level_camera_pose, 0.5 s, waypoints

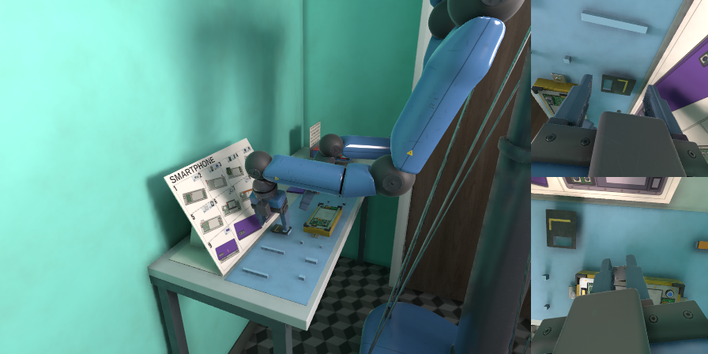R 108 465 922, -36 93 8, 20 0 98, 19. L 3 464 808, 15 94 30, -90 0 44, 70. Base. Camera 1309, -2 36 93, 100 5 0
R527616480464593508520500598019 L501616452515594530410500544070 B500500500

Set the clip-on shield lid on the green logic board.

R532620467467593516544500590014 L500616452
